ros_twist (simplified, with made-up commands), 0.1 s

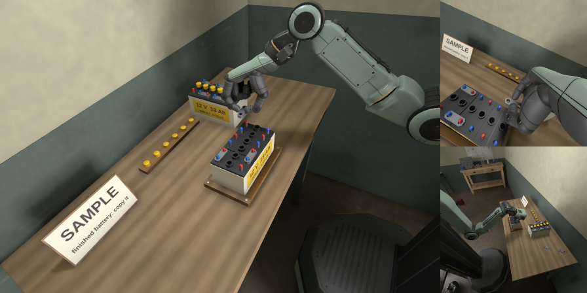R 538 99 136, -3 28 -96, 100 6 -2, 3, tips 22 39 129, 25 68 131, 8 54 75, -13 52 67. Base. Camera 279 571 539, 42 -58 -70, -85 -52 -9

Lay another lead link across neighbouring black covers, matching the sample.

twist: {linear: {x: -0.022, y: 0.222, z: -0.031}, angular: {x: -0.03, y: -0.06, z: -0.27}}
gripper: {position: 0.000}
thumb: {thumb_x: 0.000, thumb_y: 0.000, thumb_z: 0.000}
index: {index_x: 0.000, index_y: 0.000, index_z: 0.000}
middle: {middle_x: 0.000, middle_y: 0.000, middle_z: 0.000}
ring: {ring_x: 0.000, ring_y: 0.000, ring_z: 0.000}
cmd_vel: {linear: {x: 0.000, y: 0.000}, angular: {z: 0.00}}
